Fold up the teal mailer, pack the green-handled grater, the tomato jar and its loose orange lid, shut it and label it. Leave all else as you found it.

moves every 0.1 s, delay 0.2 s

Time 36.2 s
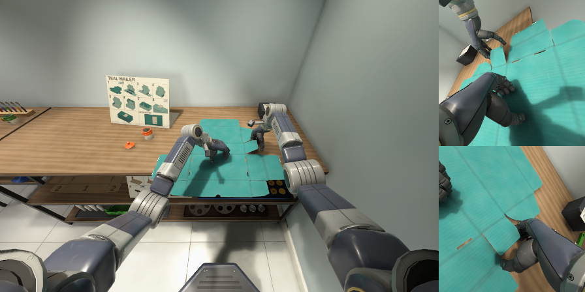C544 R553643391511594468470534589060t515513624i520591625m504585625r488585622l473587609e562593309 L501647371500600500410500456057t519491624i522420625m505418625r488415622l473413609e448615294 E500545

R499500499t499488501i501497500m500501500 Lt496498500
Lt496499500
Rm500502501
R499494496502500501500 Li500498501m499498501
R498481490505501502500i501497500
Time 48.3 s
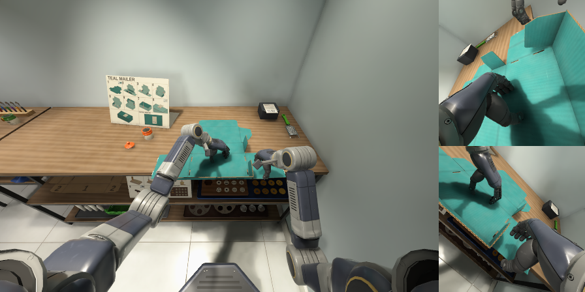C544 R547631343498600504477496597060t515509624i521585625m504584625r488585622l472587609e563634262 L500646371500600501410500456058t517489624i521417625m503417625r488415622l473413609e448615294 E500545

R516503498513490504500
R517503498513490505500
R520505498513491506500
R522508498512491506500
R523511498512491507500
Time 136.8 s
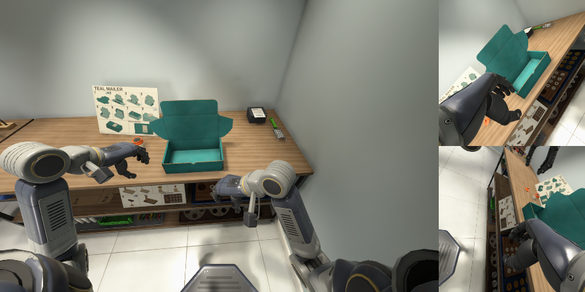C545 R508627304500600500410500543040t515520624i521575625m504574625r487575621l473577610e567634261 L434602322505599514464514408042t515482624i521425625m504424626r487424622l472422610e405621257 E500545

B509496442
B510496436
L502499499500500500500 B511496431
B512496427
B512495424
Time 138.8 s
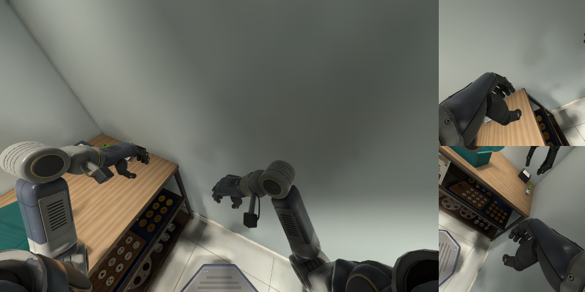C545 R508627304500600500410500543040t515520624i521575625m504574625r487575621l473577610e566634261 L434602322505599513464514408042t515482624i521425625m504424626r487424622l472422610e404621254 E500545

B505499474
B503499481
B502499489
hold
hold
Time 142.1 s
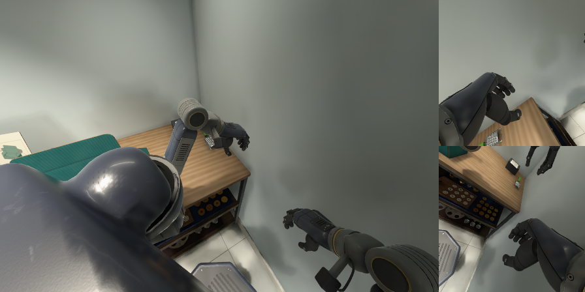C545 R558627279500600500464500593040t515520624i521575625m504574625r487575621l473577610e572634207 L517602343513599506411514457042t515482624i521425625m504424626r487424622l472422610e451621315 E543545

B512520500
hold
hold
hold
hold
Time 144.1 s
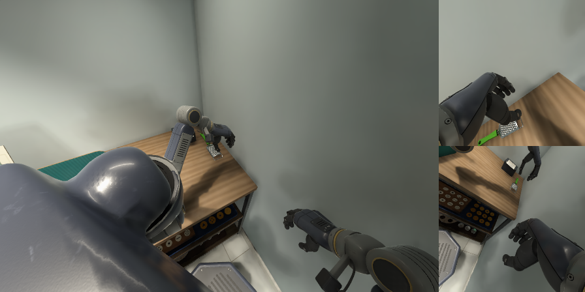C545 R558626279500600500464500593040t515520624i521575625m504574625r487575621l473577610e572634207 L504624370508600504411509455042t515482624i521425625m504424626r487424622l472422610e449625308 E543545

L482530538500499502500
L482528539500499502500
L482525540500499502500
L481516543500499502500
L479505546500499502500
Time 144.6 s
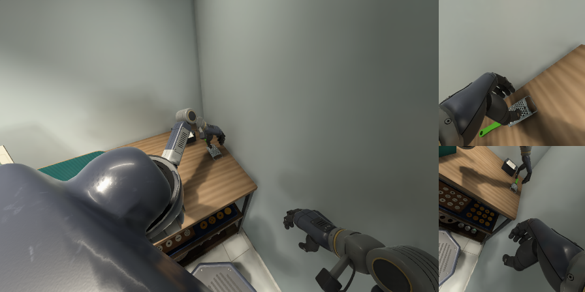C545 R558626279500600500464500593040t515520624i521575625m504574625r487575621l473577610e572634207 L494641392504600502411504454042t515482624i521425625m504424626r487424622l472422610e448619315 E543545

L479499547500499503500
L480498544500499502500
L488498527500499501500
L497497509
hold
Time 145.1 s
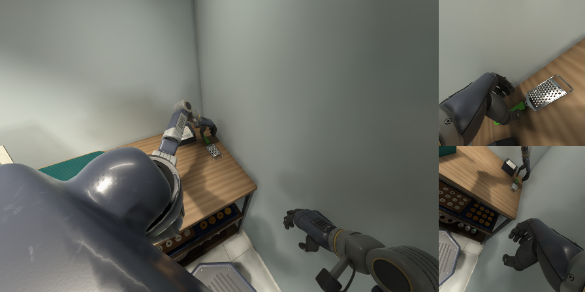C545 R558626279500600500464500593040t515520624i521575625m504574625r487575621l473577610e572634207 L482644416500600500412500453042t515482624i521425625m504424626r487424622l472422610e450603332 E543545

hold
hold
hold
L501518498
L502536496500501500500
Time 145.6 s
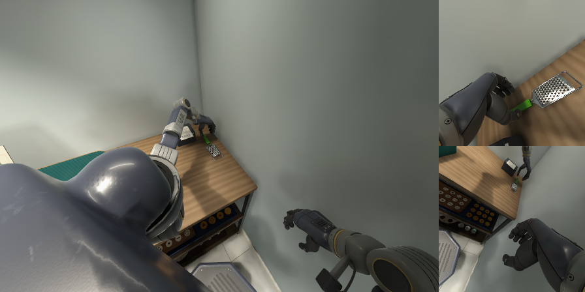C545 R558626279500600500464500593040t515520624i521575625m504574625r487575621l473577610e572634207 L482644417500600500412500452042t515482624i521425625m504424626r487424622l472422610e450602332 E543545

L502536496
L501524498
L500511499
L500502499
hold
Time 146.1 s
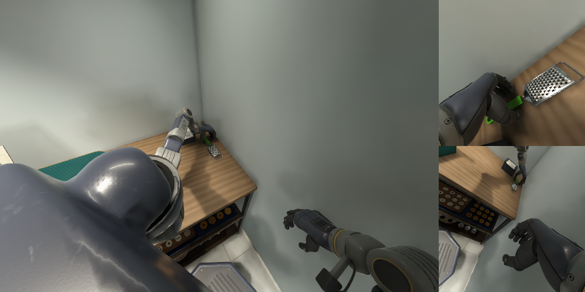C545 R558626279500600500464500593040t515520624i521575625m504574625r487575621l473577610e572634207 L483658416500600500412500453042t515482624i521425625m504425625r487424622l472422610e453605331 E543545

Lt500499500
Lt500495500i500503500m500504500r500505500l500502500
Li500504500m500505500l500503500
Li500504500r500506500
L500501498t500495500i500504500m500505500r500506500l500503500
Li500504500m500505500r500506500l500503500
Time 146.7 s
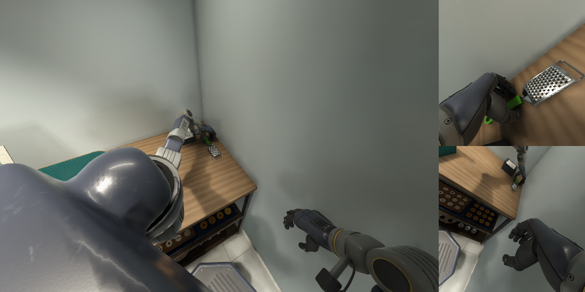C545 R558626279500600500464500593040t515520624i521575625m504574625r487575621l473577610e572634207 L483658417500600500412500453038t515481624i521428625m504428625r487429622l472424610e453605331 E543545

Lt500495500i500504500m500505500r500506500l500504500
Lt500495500i500504500m500505500r500506500l500504500
Lt500494500i500504500m500505500r500506500l500504500
Lt500494500i500504500m500505500r500506500l500505500
Lt500494500i500504500m500505500r500506500l500505500
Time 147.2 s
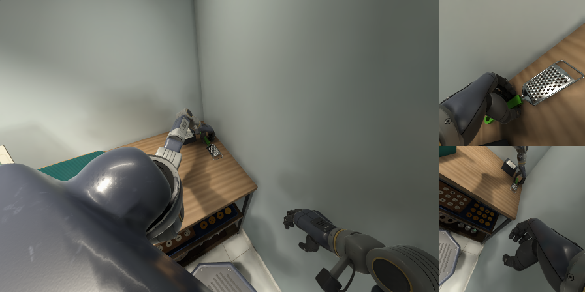C545 R558626279500600500464500593040t515520624i521575625m504574625r487575621l473577610e572634207 L483658417500600500412500453029t515478625i521433625m504435625r487437622l472428610e453605331 E543545

Lt500493500i500504500m500505500r500506500l500506500
Lt500492499i500504500m500505500r500506500l500506499
Lt500497499i500505500m500505500r500501499l500506499
Li500505500m500500499l500506500
Lt500490498i500502499m500501499r500501499l500506500
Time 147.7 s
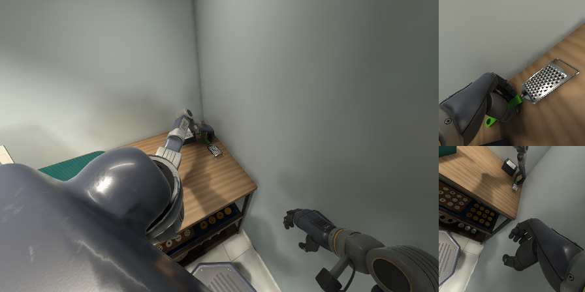C544 R558626279500600500464500593040t515520624i521575625m504574625r487575621l473577610e572634208 L483658417500600500412500453019t515474625i521439625m504442626r487445622l472438609e453605331 E543545

Lt501481496i500504498m500503499
Lt502473493i500508497m500506498r501502499
Lt502474492i499510496r501503499
Lt502475492i499512496m500508497l500501500
hold
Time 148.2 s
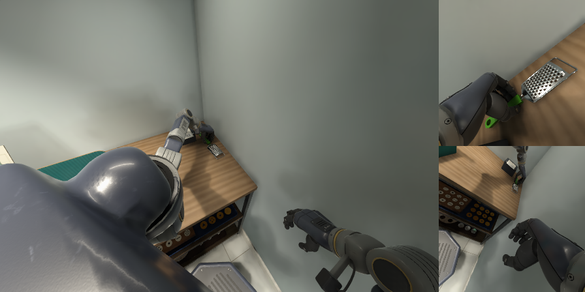C544 R558626279500600500464500593040t515520624i521575625m504574625r487575621l473577610e572634208 L483658417500600500412500453016t515472625i521439625m504442626r487445622l472444609e453605331 E543545

hold
L501480499e493496500
L501459499e489492502
L500447499e490488504
L501448495
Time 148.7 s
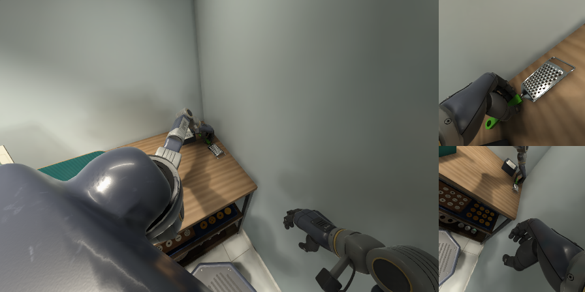C545 R558626279500600500464500593040t515520624i521575625m504574625r487575621l473577610e572634207 L483655416500600500412500453016t516472625i521439626m504443626r488446622l472445609e452605331 E543545

L509454487
L518463478
L525472470500501499500
L528478465
L528480463500501499500t500476492m501508496r500503499
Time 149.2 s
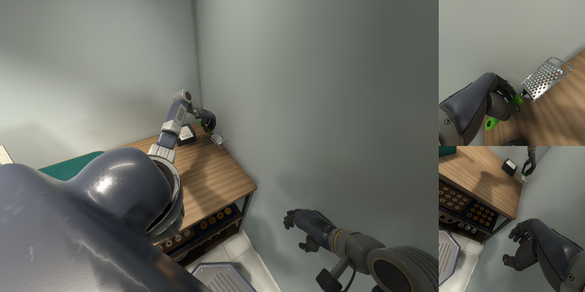C545 R558626279500600500464500593040t515520624i521575625m504574625r487575621l473577610e572634207 L487630412500600500412500453016t516472625i521439626m504443626r488446622l472445609e448603331 E543545

L527481462501501499500e500512490
L522483458
L516485454500501498500
L511487452
L508489452500501499500
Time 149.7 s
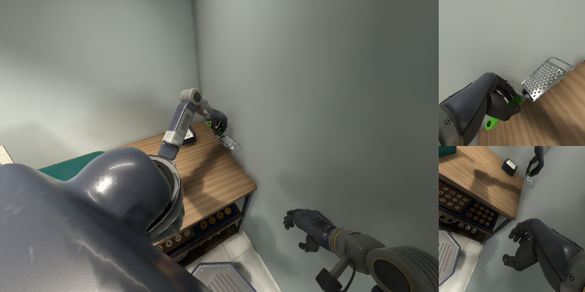C545 R558626279500600500464500593040t515520624i521575625m504574625r487575621l473577610e572634207 L502620392501600502411502454016t516472625i521439626m504443626r487446622l472445609e448611324 E543545

L507490451500501499500
L507489451500501499500
L507489451e500510486
L506490451500501499500e500509488
L506489451e496506490
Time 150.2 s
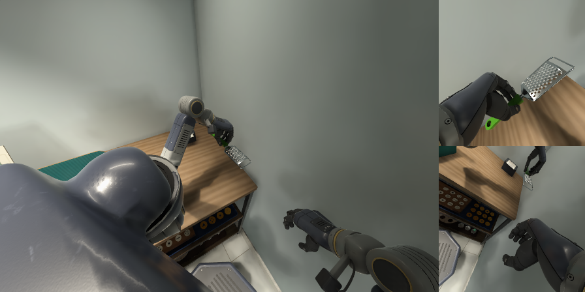C545 R558626279500600500464500593040t515520624i521575625m504574625r487575621l473577610e572634207 L507614366504600503411505455016t516472625i521439626m504443626r487446622l472445609e448620314 E543545

L507489451500501499500t499476492r501503499e487498494
L507489451e478491498
L506491454499501499500e477487502
L504494471e485491503
L501498490e495496502
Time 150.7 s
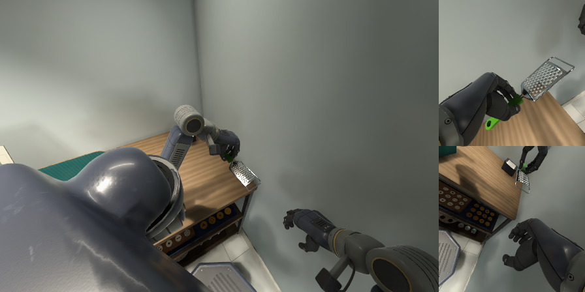C545 R558627279500600500464500593040t515520624i521575625m504574625r487575621l473577610e572634207 L511608337506600504410507457016t516472625i521439626m504443626r488446622l472445609e440620310 E543545

L500499499500501500500
hold
hold
B495501506
B487503517
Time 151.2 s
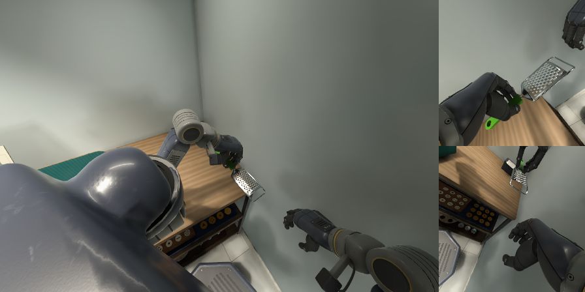C545 R558627279500600500464500593040t515520624i521575625m504574625r487575621l473577610e572634207 L512607332506600503410507457016t516472625i521439626m504443626r488446622l472445609e439619310 E543545

L498499498 B477506529
B469508540
B461509550
Lt498476492r500504498 B454510558
B448511565
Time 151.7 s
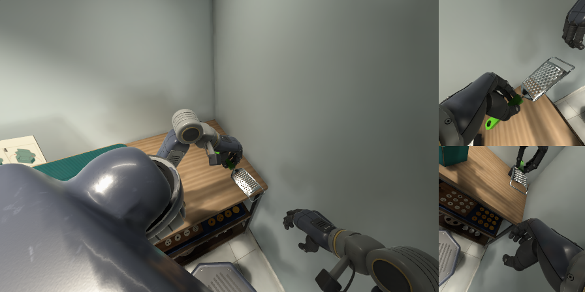C545 R558627279499600500464500593040t515520624i521575625m504574625r487575621l473577610e570634207 L511607332506600503410507457016t516472625i521439626m504443626r488446622l472445609e438619309 E543545

B444511570
B441511574
B440512576
B440512576
B442511574
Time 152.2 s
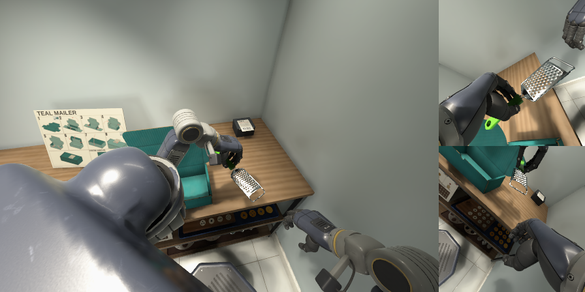C545 R558626279500600500464500593040t515520624i521575625m504574625r487575621l473577610e569634207 L512607332506600503410507458016t515472625i521440626m504443626r487446621l472445609e434619306 E543545

B445511570
B450510564
B456509556
B463508547
B471507537
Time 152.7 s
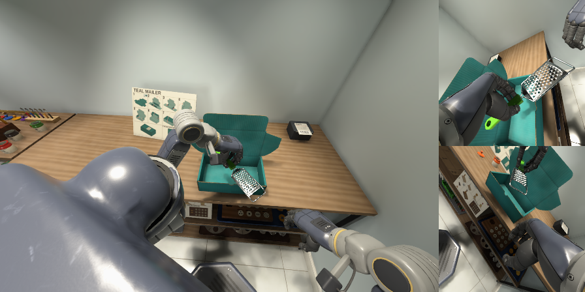C545 R559626279500600500464500593040t515520624i521575625m504574625r487575621l473577610e573634207 L512607332506600503410507458016t515472625i521440626m504443626r487446621l472445609e440619310 E543545

B480505526
B489503514
hold
hold
hold
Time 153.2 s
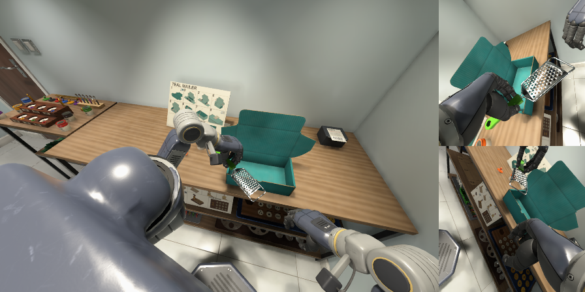C544 R559626279500600500464500593040t515520624i521575625m504574625r487575621l473577610e573634208 L512607332507600504410507458016t515472625i521440626m504443626r487446621l472445609e441619311 E543545

hold
hold
L508504506500492500500
L520510515499485501500
L524512518499482501500
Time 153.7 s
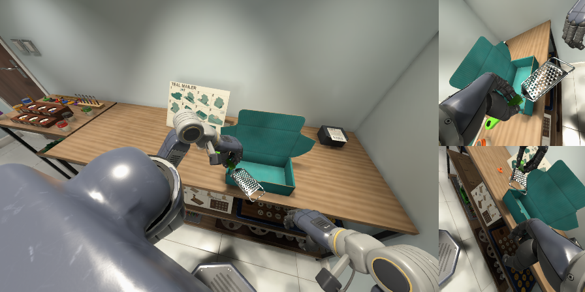C545 R558627279500600500464500593040t515520624i521575625m504574625r487575621l473577610e572634207 L512607332506600503410507458016t515472625i521440626m504443626r487446621l472445609e439619310 E543545

L524512518499482501500
L523512517499482501500
L522511517500481500500t497477492
L522511517500481500500
L522511518500482501500e520494515
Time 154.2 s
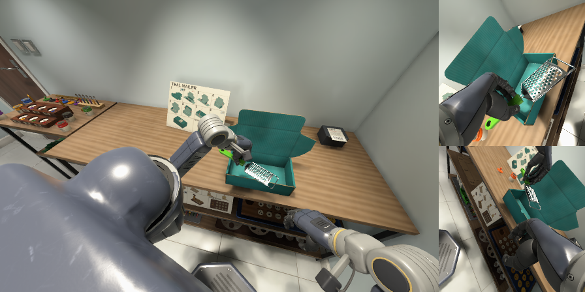C545 R558627279500600500464500593040t515520624i521575625m504574625r487575621l473577610e572634207 L523614342503600502427504431016t515472625i521440625m504443626r487446621l472445609e448618317 E543545

L523512518500482501500e521493515
L523512517499482501500
L522511517499482501500
L521513517500483500500
L517524514500486500500
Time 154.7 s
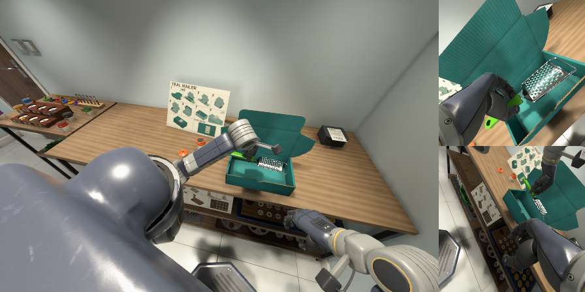C545 R558627279500600500464500593040t515520624i521575625m504574625r487575621l473577610e572634207 L536621352501600501456501410016t514472625i521440625m504443626r487446621l472445609e460615324 E543545

L512537509500490500500e507509492
L506546504500495500500e497514485
L501549501500498500500e492518479
L499545499e491517479
R500500499 L500538498e493513483
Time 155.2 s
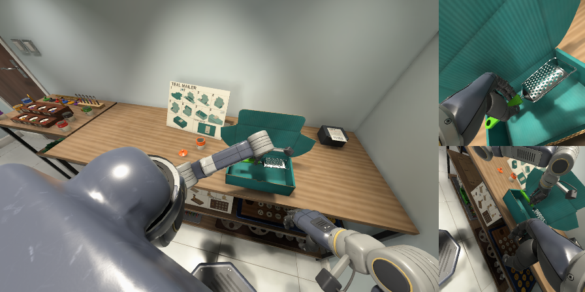C545 R558626279500600500464500593040t515520624i521575625m504574625r487575621l473577610e571634207 L544640360499600500477500403016t514472625i521440625m504443626r487446621l472445609e466620320 E543545

L500528499e495509487
L500519499e497505491
L499509499e498502496
Lt499476493
hold
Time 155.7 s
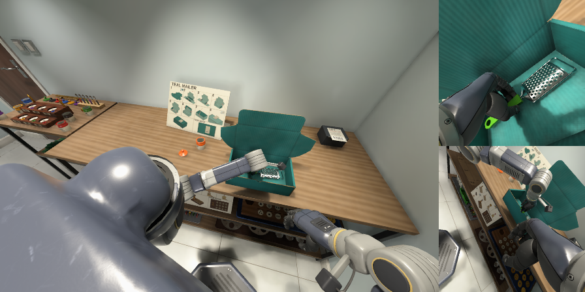C545 R558627279500600500464500593040t515520624i521575625m504574625r487575621l473577610e571634207 L544657360499600500478500403016t514472625i521440625m504443626r487446621l472445609e464625314 E543545

hold
hold
L500500499
hold
hold
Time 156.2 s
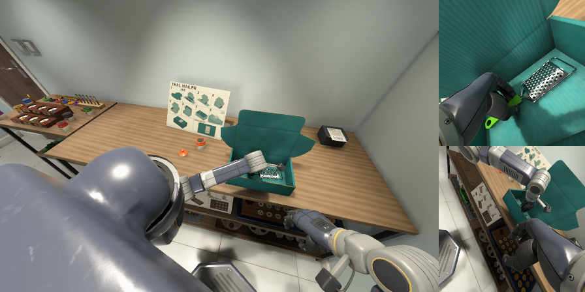C545 R558627279500600500464500593040t515520624i521575625m504574625r487575621l473577610e571634207 L544657360500600500478500403016t514472625i521440625m504443626r487446621l472445609e464625314 E543545

L500500500t499488497i500506498m500504498r500502499
Lt500501500i500501500m500501500r500501500
Lt500501500i500498500m500498500r500498500l500498500
Lt500502500i500497500m500497500r500497500l500497500
Lt500503500i500496500m500496500r500496500l500495500
Lt500506500i500492500m500490500r500489500l499490500
Lt500508499m500490500r501490500l500489500
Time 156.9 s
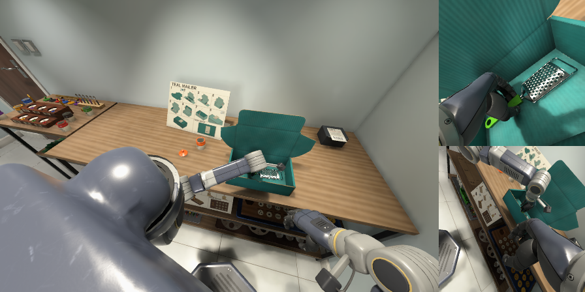C545 R558627279500600500464500593040t515520624i521575625m504574625r487575621l473577610e571634207 L544657360500600500478500403020t515474625i521438626m504441626r487444622l473444609e464625314 E543545

Lr501491500l501490500
Lt501504499i500498500r500494500l500492500
Lt501498500m500498500r500496500l500495500
Lt500496500i500498500
Lt500496500
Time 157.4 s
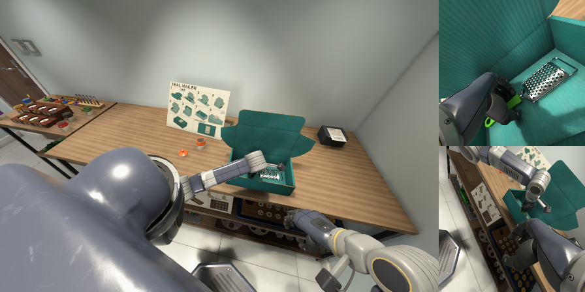C545 R558627279500600500464500593040t515520624i521575625m504574625r487575621l473577610e571634207 L544657360499600500478500403036t515481624i521431625m504431626r488432622l473430609e464625314 E543545

hold
hold
L500478499t500499500
L500456499
L500448499e508483523
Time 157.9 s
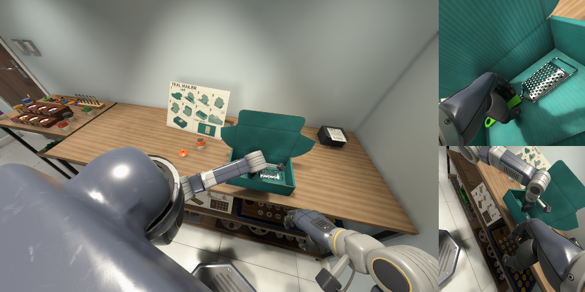C545 R558627279500600500464500593040t515520624i521575625m504574625r487575621l473577610e571634207 L544654360500600500478500402033t515477624i521429625m504429626r488429622l473427609e464624315 E543545

L498451499500501500500t500504500i500496500m500496500r500495500l500495500e507481524
L487458501500503500500t500513500i500488500m500487500r500488500l500487500
L475468502500506500500t500521500i500480500m500484500r500483500l500480499
L462483505500510500500t500518500i500483500m500483500r500485500l500484498
L454497506500512500500r500488500
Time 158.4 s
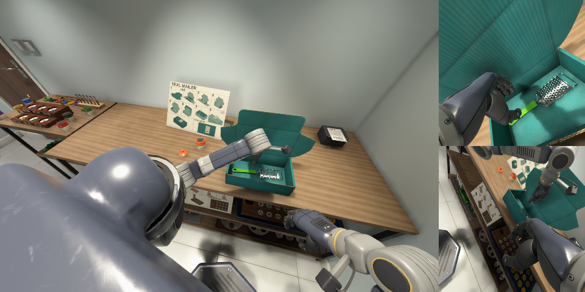C545 R558627279500600500464500593040t515520624i521575625m504574625r487575621l473577610e571634207 L540631360500600501474501403047t515484624i521422626m504422626r487422622l472419609e465617323 E543545

L450504506500513500500e458511472
L450504507500513500500e461508470
L450504507500513500500
L451504507500513500500
L452504510500513501500
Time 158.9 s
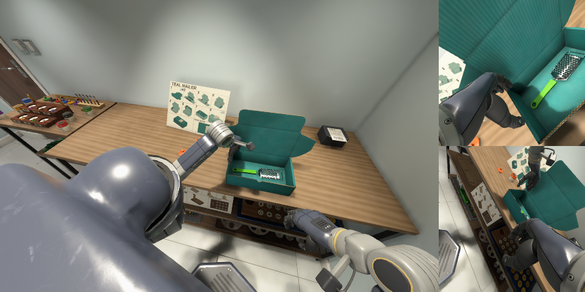C545 R558626279500600500464500593040t515520624i521575625m504574625r487575621l473577610e572634207 L515630364500600501453501412075t515499624i521408626m504408626r487407622l472406607e446621312 E543545

L454503515500514501500
L461504526500514500500e480487500
L470504537500514500500
L475504542500513500500
L477504543500513500500
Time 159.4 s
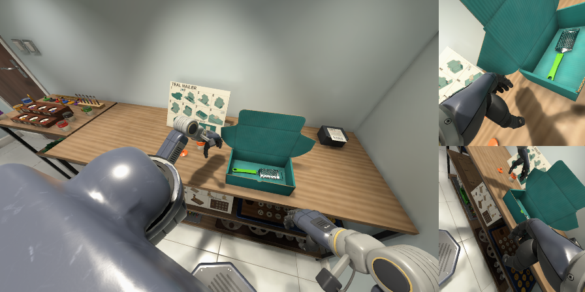C544 R559627279500600500464500593040t515520624i521575625m504574625r487575621l473577610e572634207 L491633374500600500432500427076t515499624i521408626m504408626r487407622l473406607e433621301 E543545

L477503543501513500500
L477503543501513500500
L476504543501513501500
L477504540501512501500
L486502523501507500500
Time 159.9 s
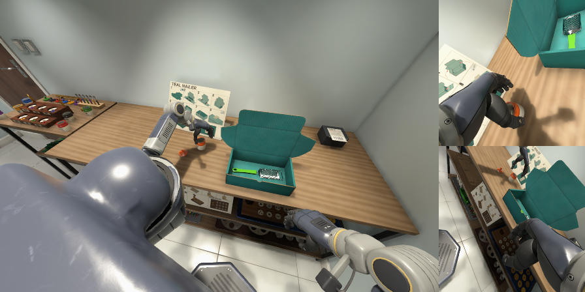C545 R559627279500600500464500593040t515520624i521575625m504574625r487575621l473577610e572634207 L478635398501600500416500446076t515499624i521408626m504408626r487407622l472406607e431608316 E543545

L495500506
hold
hold
hold
L500500499
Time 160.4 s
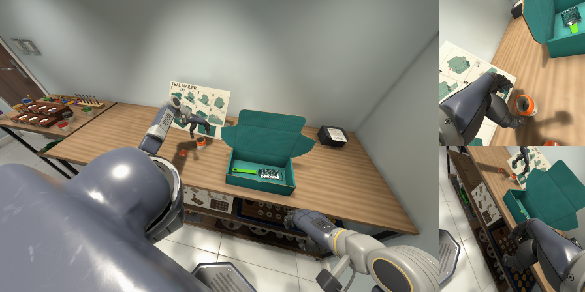C545 R559627279500600500464500593040t515520624i521575625m504574625r487575621l473577610e572634207 L473636407501600500411501454076t515499624i521408626m504408626r487407622l472406607e434601324 E543545

hold
L500500498
hold
hold
hold
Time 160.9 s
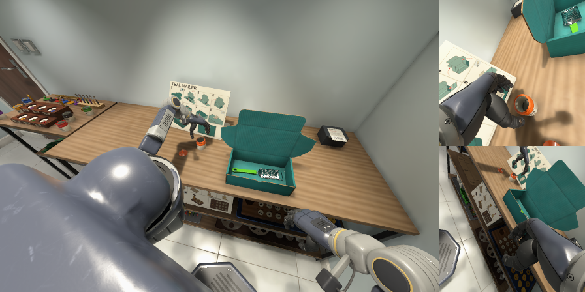C545 R559627279500600500464500593040t515520624i521575625m504574625r487575621l473577610e572634207 L473637407500600500411500454076t515499624i521408626m504408626r487407622l472406607e434601324 E543545

L501518497e500504498
L501536496
L500535497
L501524498
L501512498
L500503498
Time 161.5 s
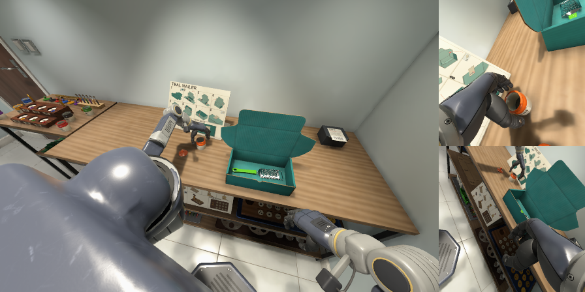C545 R559627279500600500464500593040t515520624i521575625m504574625r487575621l473577610e572634207 L473648406500600500411500454076t515499624i521408626m504408626r487407622l472406607e435605322 E543545

hold
hold
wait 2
L500497499
hold
hold
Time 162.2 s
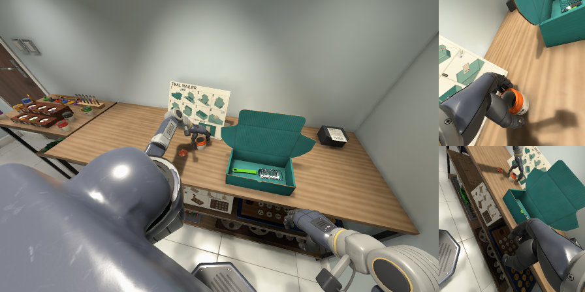C545 R559627279500600500464500593040t515520624i521575625m504574625r487575621l473577610e572634207 L473652406500600500411500454076t515499624i521408626m504408626r487407622l472406607e436606321 E543545

hold
Lt500494500i500504500m500505500r500504500l500510502
hold
Li500504500r500504500l500509501
Lt500495500i500504500m500505500r500504500l500505500
Lt500495500i500504500m500505500r500504500l500505500
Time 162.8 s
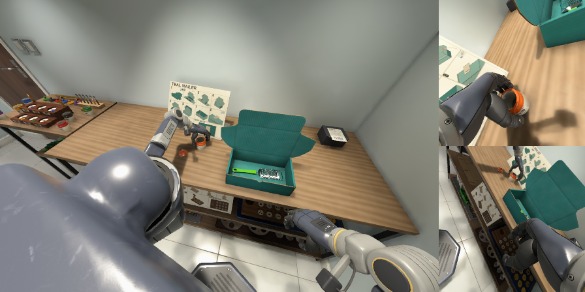C545 R559627279500600500464500593040t515520624i521575625m504574625r487575621l473577610e572634207 L473651406500600500411500454067t515494624i521411626m504412626r487410622l473415609e436606322 E543545

Li500504500m500505500r500504500l500505500
Lt500495500i500504500m500505500r500505500l500505500
Lt500496500i500505500m500506500r500505500l500505500
Lt500496500i500505500m500506500r500505500l500505500
Lt500501500i500505500m500506500r500505500l500505500
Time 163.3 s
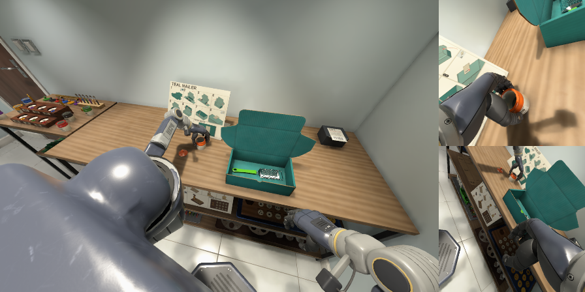C545 R559627279500600500464500593040t515520624i521575625m504574625r487575621l473577610e572634207 L473651406500600500411500454056t515489624i521416626m504418626r488415622l473422609e436606322 E543545

Li500505500m500500499r500505500l500505500
Li500505500r500505500l500505500
Li500505500r500505500l500505500
Lt500492500i500502500m500504500r500506500l500497500
Lt501485499i500505499m500506500
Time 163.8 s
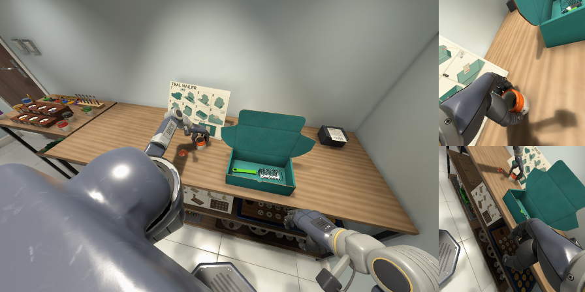C545 R559627279500600500464500593040t515520624i521575625m504574625r487575621l473577610e572634207 L473651406500600500411500454052t515489624i521423626m504422625r488423622l473430609e436606322 E543545

Lt501479497i500508498m500507499
Lt501481497
Lt501481497i500511498m500508498r500502500l500501500
hold
Lt500483497
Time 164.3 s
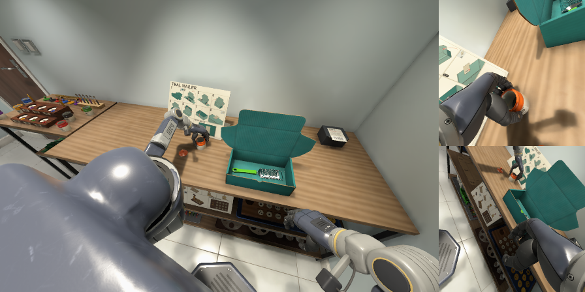C545 R559627279500600500464500593040t515520624i521575625m504574625r487575621l473577610e572634207 L473651406500600500411500454048t516486624i521423625m504423625r488430622l473428609e436606322 E543545

hold
L500487499
L500465499
L500449498
L501445497e491479509
L503453487500502500500e489484504
